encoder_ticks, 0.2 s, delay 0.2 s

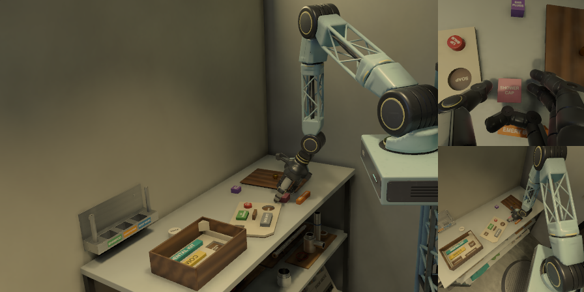R joints 58 57 -1 122 -40 -30 90, 436 -476 35, 46 -18 -87, -33 -94 3, 72, tips 0 -51 176, 30 46 178, 0 45 178, -30 -25 119. Torso joints 681. Camera 395 1313 838, 16 -94 -31, -99 -14 -6
2713,2697,2032,3439,1597,1706,3069,72,0,-51,176,30,46,178,0,45,178,-30,-25,119,681

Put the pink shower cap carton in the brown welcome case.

2712,2701,2031,3438,1600,1703,3067,59,0,-42,176,30,40,178,0,40,178,-30,-25,120,681
